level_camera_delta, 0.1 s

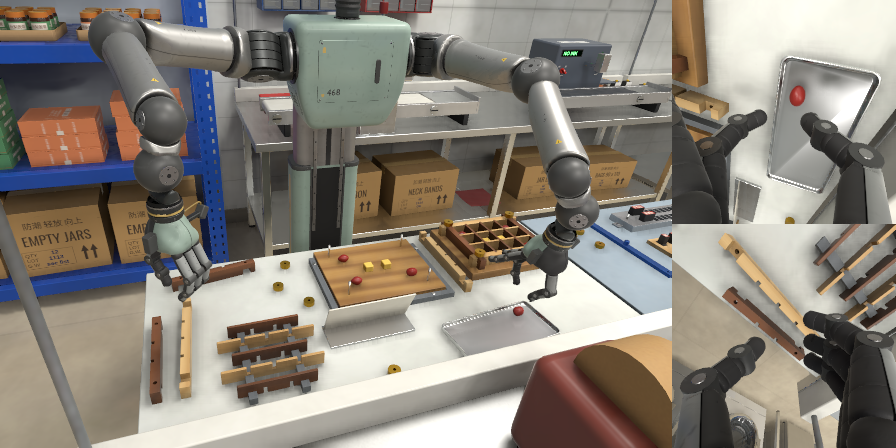R -275 540 684, 0 100 0, 93 0 -38, 36, tips 0 -27 145, 23 26 147, 0 26 147, -23 26 147. L 462 628 825, -11 97 21, 44 23 -87, 32, tips 0 25 145, 23 -99 132, 0 -24 147, -23 -95 135. Base. Camera 713, 2 50 86, 100 -4 0

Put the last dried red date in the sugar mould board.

R500500500500500500499t500500500i500500500m500500500r500500500 L503511498500500499501t500500500i500497497m500500500r500496496 B500500500
